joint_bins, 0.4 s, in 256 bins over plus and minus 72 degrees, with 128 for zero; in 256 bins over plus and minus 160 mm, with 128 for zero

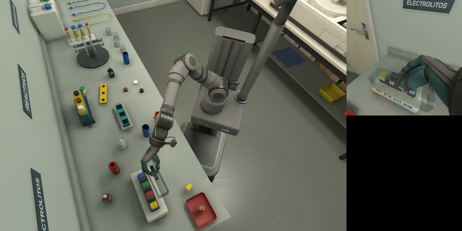R joints 77 46 80 91 -63 33 74, 609 -152 201, 42 44 -79, 72 -70 0, 9, tips 13 28 104, 17 49 105, 4 50 105. Torso joints 516. Base. Camera 849 -17 1041, -53 -15 -84, -33 94 4

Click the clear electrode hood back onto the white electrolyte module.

114 137 123 110 126 133 123 0 128 128 128 128 128 128 128 128 128 128 128 128 128
